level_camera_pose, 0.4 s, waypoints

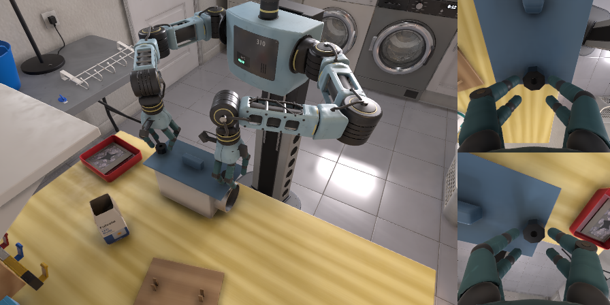R -214 596 672, 1 100 8, -98 0 20, 42, tips 18 -29 131, 19 29 132, -19 29 131, -19 -29 131. L 7 597 527, 8 100 -5, 51 0 86, 42, tips 19 29 131, 19 -29 131, -19 -28 131, -19 28 131. Base. Camera 756, -1 69 72, 100 1 0
R446649418501600508402500520042t500500500i500500500m500500500r500500500 L502649382508600495551500586042t500500500i500500500m500500500r500500500 B500500500

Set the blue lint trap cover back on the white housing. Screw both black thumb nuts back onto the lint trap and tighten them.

R442650417493600505437500422043i500501500 L502650386507600504446500584042m500501499
